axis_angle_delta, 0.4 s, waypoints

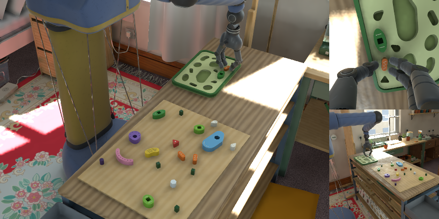R 629 254 41, -3 -1 -100, -99 11 3, 26, tips 0 -26 177, 15 23 178, -15 23 178. Base. Camera 1455 -1329 1185, -47 62 -63, 79 61 1

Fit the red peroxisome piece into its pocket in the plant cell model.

position: 0.7 -3.6 3.1; rotation: -0.42 0.51 -0.75 0.3; gripper: 2.5; thumb: 0.0 0.1 0.0; index: 0.0 0.0 0.0; middle: 0.0 0.0 0.0
